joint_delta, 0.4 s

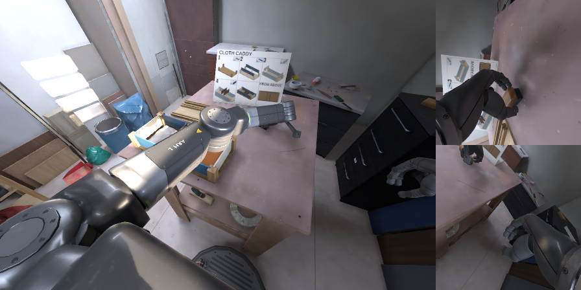R joints 114 76 -109 114 78 -56 29, 467 -331 129, -1 0 -100, 97 23 -1, 20, tips 15 29 124, 24 64 125, 6 64 125, -10 40 66, -22 39 59. L joints 86 -5 -102 31 49 -55 24, 727 70 29, 19 54 -82, -94 34 0, 48, tips 15 -16 125, 23 -79 125, 6 -78 125, -10 -40 66, -22 -40 59. Torso joints 298. Base. Head 26 45. Camera 84 32 509, 61 31 -73, 43 -90 -2

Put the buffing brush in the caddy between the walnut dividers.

R500500500500500500500499t499500500i500500500m500500500r500500500l500500500 L500500500500500500500471t500487498i501508500m500509499r500500499l500500500 B500500500
